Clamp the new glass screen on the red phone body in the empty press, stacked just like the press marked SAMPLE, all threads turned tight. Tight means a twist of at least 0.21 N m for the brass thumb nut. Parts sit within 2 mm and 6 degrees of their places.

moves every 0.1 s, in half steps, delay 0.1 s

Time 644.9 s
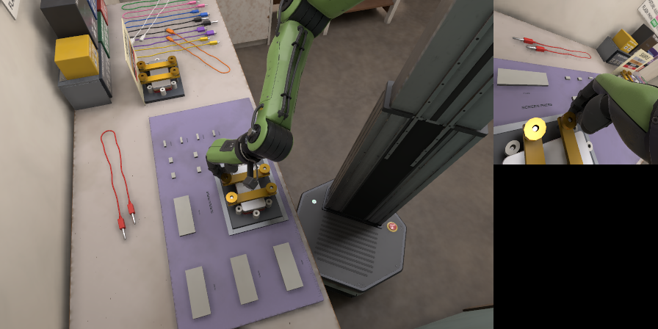C560 R489665339501600502410500544000t508554617i523555625m507558626r490543556e533593394

Rt511523486i496478490
Rt511522487i496479490
Rt509509494i498488494m498485491r500499502
Rt507485504i500504499m499502498r500497506
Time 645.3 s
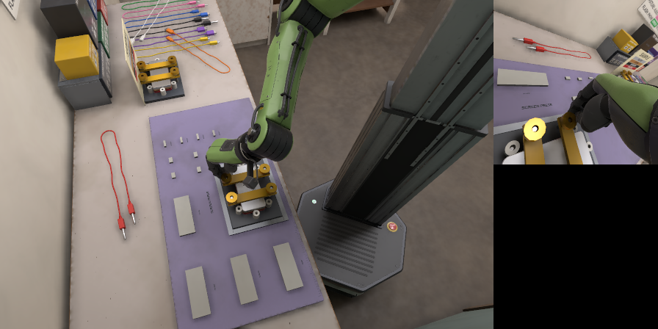C560 R489665339501600502410500544000t509555618i524555625m508559627r490543556e533593394

Rt504467506i501515501m500514500r500498506
Rt504463507i501517501m500514501r500499506
Rt504457508i500515501m499511501r500500506
Rt506454508i499506500m499504500
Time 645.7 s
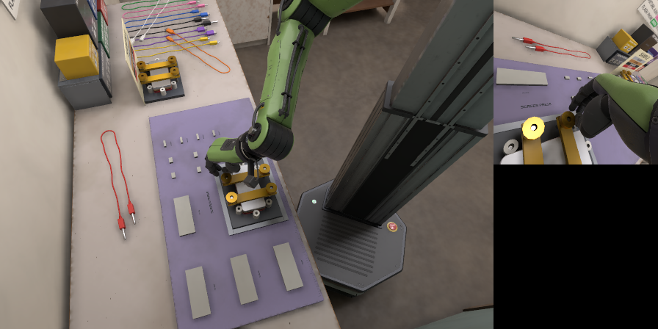C560 R489665339501600502410500544006t509550615i525570626m507571627r490541563e533593394

Rt508450508i499501500
Rt510446508m500500499
Rt512446507
Rt515445507m500499499
